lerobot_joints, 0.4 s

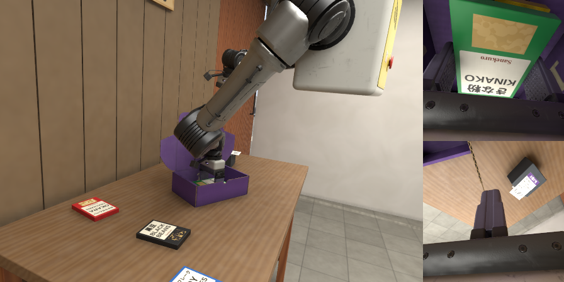R joints 88 42 -97 119 72 -85 7, 472 -166 357, 20 -7 -98, 93 -30 21, 0. L joints 39 7 -79 76 40 -80 140, 418 -33 41, 0 0 -100, 95 -31 0, 84. Torso joints 504. Base. Camera -136 803 424, 55 -81 -21, -82 -57 8
{"right_j1.pos": 87.8, "right_j2.pos": 42.3, "right_j3.pos": -97.1, "right_j4.pos": 119.4, "right_j5.pos": 72.0, "right_j6.pos": -84.7, "right_j7.pos": 6.8, "right_grip.pos": 0, "left_j1.pos": 39.0, "left_j2.pos": 7.4, "left_j3.pos": -79.3, "left_j4.pos": 75.7, "left_j5.pos": 40.2, "left_j6.pos": -80.2, "left_j7.pos": 139.7, "left_grip.pos": 89, "t1.pos": 504.4, "forward.pos": 0.0, "left.pos": 0.0, "turn_left.pos": 0.0}

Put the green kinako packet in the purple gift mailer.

{"right_j1.pos": 87.8, "right_j2.pos": 42.2, "right_j3.pos": -97.1, "right_j4.pos": 119.4, "right_j5.pos": 72.0, "right_j6.pos": -84.7, "right_j7.pos": 6.8, "right_grip.pos": 0, "left_j1.pos": 38.5, "left_j2.pos": 6.9, "left_j3.pos": -79.4, "left_j4.pos": 73.8, "left_j5.pos": 39.8, "left_j6.pos": -78.9, "left_j7.pos": 139.4, "left_grip.pos": 100, "t1.pos": 504.4, "forward.pos": 0.1, "left.pos": 0.0, "turn_left.pos": 0.0}
